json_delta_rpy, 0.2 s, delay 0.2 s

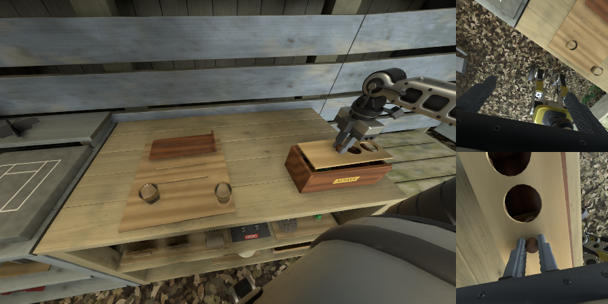R 272 -552 148, 0 0 -100, -95 32 0, 19. L 361 258 506, 0 0 -100, 0 -100 0, 110. Base. Head -28 44. Camera 112 -39 496, 63 -34 -70, -47 -88 0

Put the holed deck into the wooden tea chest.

{"right": {"position": {"x": -0.2, "y": -0.1, "z": -1.4}, "rotation": {"roll": 0.1, "pitch": -0.3, "yaw": -0.1}, "grip": 0.08}}
